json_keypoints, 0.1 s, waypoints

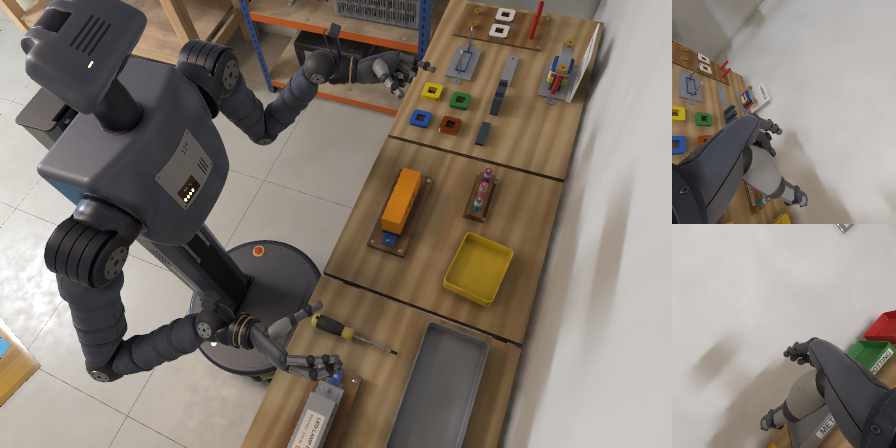R 482 -198 283, 78 62 -1, 61 -77 19, 96, tips 15 -9 124, 21 102 125, 4 103 125, -12 103 122, -28 103 103. L 481 383 325, 92 -39 -6, -38 -92 12, 67, tips 15 9 124, 15 -101 125, 6 -44 75, -10 -40 67, -21 -39 60. Base. Camera 668 -363 1080, -27 41 -87, 93 35 -12
{"right": {"points": [388.4, -272.3, 283.8, 447.0, -153.2, 272.2, 517.8, -242.4, 294.2], "thumb": [15.1, -8.8, 123.7], "index": [21.0, 101.8, 125.0], "middle": [4.0, 103.4, 125.3], "ring": [-12.5, 103.4, 121.8], "little": [-28.2, 102.6, 103.2]}, "left": {"points": [370.6, 429.6, 332.4, 464.3, 343.1, 329.9, 497.3, 422.4, 319.5], "thumb": [15.2, 9.0, 123.6], "index": [15.4, -101.5, 124.6], "middle": [6.0, -43.6, 74.6], "ring": [-10.1, -40.2, 66.8], "little": [-21.3, -38.9, 60.4]}, "base": [0.0, 0.0, 0.000]}

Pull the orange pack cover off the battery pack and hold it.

{"right": {"points": [399.6, -246.0, 273.2, 468.4, -139.2, 265.1, 519.9, -205.0, 281.2], "thumb": [16.1, 19.2, 126.7], "index": [21.0, 86.8, 128.0], "middle": [4.0, 93.4, 125.3], "ring": [-12.5, 95.4, 121.7], "little": [-28.2, 96.6, 106.3]}, "left": {"points": [386.0, 436.6, 327.1, 477.1, 352.2, 317.8, 506.9, 411.0, 311.6], "thumb": [15.2, -6.0, 124.6], "index": [15.4, -86.5, 125.6], "middle": [6.0, -43.6, 74.2], "ring": [-10.1, -40.4, 65.7], "little": [-20.6, -39.2, 59.4]}, "base": [-0.2, 0.0, 0.000]}
